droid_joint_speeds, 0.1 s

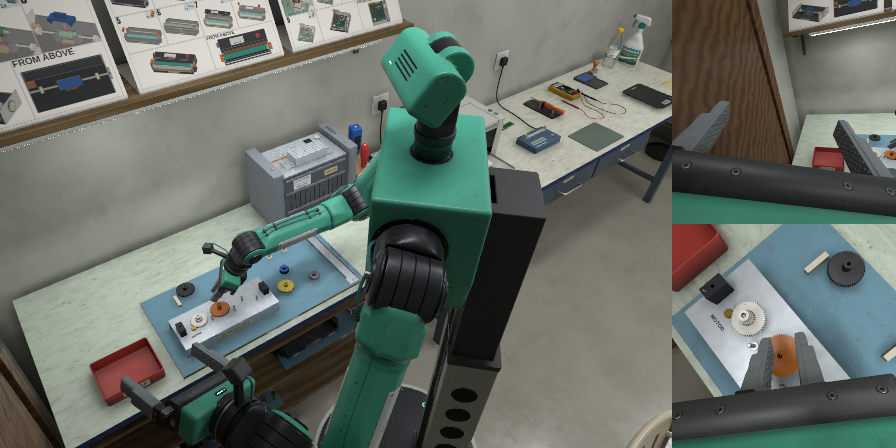R joints 21 21 -48 95 12 -66 -146, 589 -92 112, 51 14 -85, 27 -96 0, 23. L joints 11 27 63 134 92 -93 141, 397 466 623, 89 -45 -7, -44 -82 -38, 110. Torso joints 831. Base. Camera 101 849 1278, 11 -74 -66, -99 -17 2

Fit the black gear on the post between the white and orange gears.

[0.23, -0.02, 0.15, -0.39, 0.17, 0.15, -0.13, 0.78, 0.00, 0.01, 0.00, 0.00, 0.00, 0.00, 0.01, 0.00, -0.002, 0.000, 0.000, 0.00]
